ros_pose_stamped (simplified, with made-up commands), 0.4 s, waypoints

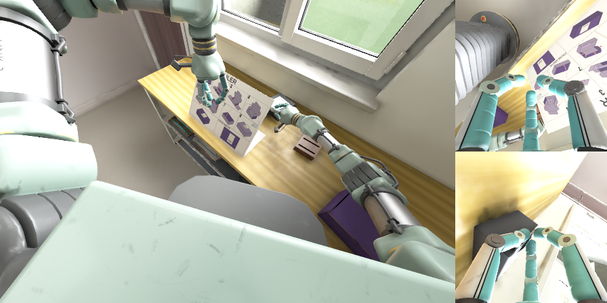R 738 -68 82, 70 59 -41, 31 26 91, 9, tips 0 -10 147, 11 6 147, -12 7 146. L 476 175 307, -7 -5 -100, 72 69 -9, 21, tips 0 19 147, 16 -9 147, -16 -9 146. Base. Head 15 59. Camera 92 18 660, 49 13 -86, 26 -97 0
right_pose: {position: {x: 0.7384, y: -0.0678, z: 0.0816}, orientation: {x: 0.354, y: 0.761, z: 0.493, w: 0.230}}
right_gripper: {position: 0.0087}
right_thumb: {thumb_x: 0.0000, thumb_y: -0.0101, thumb_z: 0.1466}
right_index: {index_x: 0.0113, index_y: 0.0064, index_z: 0.1466}
right_middle: {middle_x: -0.0121, middle_y: 0.0071, middle_z: 0.1464}
left_pose: {position: {x: 0.4762, y: 0.1748, z: 0.3067}, orientation: {x: -0.393, y: -0.918, z: 0.038, w: 0.023}}
left_gripper: {position: 0.0212}
left_thumb: {thumb_x: 0.0000, thumb_y: 0.0186, thumb_z: 0.1467}
left_index: {index_x: 0.0161, index_y: -0.0093, index_z: 0.1466}
left_middle: {middle_x: -0.0162, middle_y: -0.0093, middle_z: 0.1464}
base: {forward: 0.0000, left: 0.0000, turn_left: 0.000}
head: {pan: 0.261, tilt: 1.032}

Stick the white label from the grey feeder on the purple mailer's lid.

right_pose: {position: {x: 0.7383, y: -0.0680, z: 0.0816}, orientation: {x: 0.354, y: 0.761, z: 0.493, w: 0.230}}
right_gripper: {position: 0.0000}
right_thumb: {thumb_x: 0.0000, thumb_y: -0.0072, thumb_z: 0.1471}
right_index: {index_x: 0.0098, index_y: 0.0060, index_z: 0.1461}
right_middle: {middle_x: -0.0057, middle_y: 0.0034, middle_z: 0.1470}
left_pose: {position: {x: 0.4763, y: 0.1748, z: 0.3066}, orientation: {x: -0.393, y: -0.918, z: 0.038, w: 0.022}}
left_gripper: {position: 0.0209}
left_index: {index_x: 0.0162, index_y: -0.0093, index_z: 0.1466}
left_middle: {middle_x: -0.0164, middle_y: -0.0093, middle_z: 0.1463}
head: {pan: 0.259, tilt: 1.032}
